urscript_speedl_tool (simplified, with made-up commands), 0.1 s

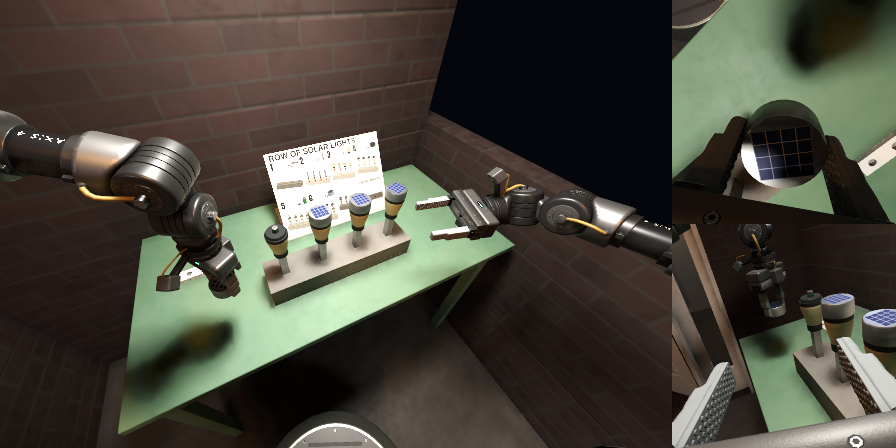R 202 369 379, -99 9 -12, -12 -3 99, 80. L -249 473 284, -4 100 0, -87 -4 49, 58. Base. Camera 660, 0 71 70, 100 0 0

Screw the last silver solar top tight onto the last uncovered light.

right: speedl(in_tool([0.000, 0.000, 0.000, 0.00, 0.00, 0.00]), a=5)
right: rq_move(69)
left: speedl(in_tool([-0.146, -0.033, -0.161, 0.05, 0.00, -0.48]), a=5)
left: rq_move(143)
set_base([0.000, 0.000, 0.00])
